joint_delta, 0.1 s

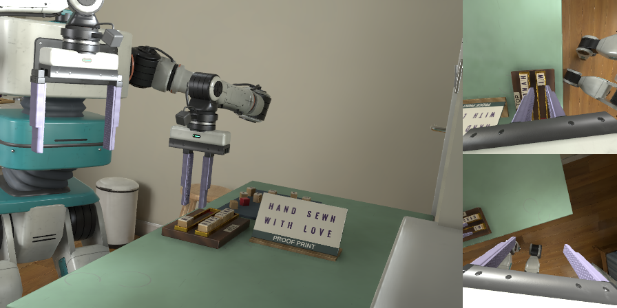R joints 110 37 -91 105 -71 96 -111, 417 -141 227, 0 0 -100, 0 -100 0, 128. L joints 71 47 -72 120 -99 100 11, 385 181 80, 1 0 -100, -87 -50 -1, 30. Torso joints 301. Base. Camera 1331 -632 418, -71 68 -17, 68 73 11

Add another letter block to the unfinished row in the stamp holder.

L488567521509508495598500 B500500500
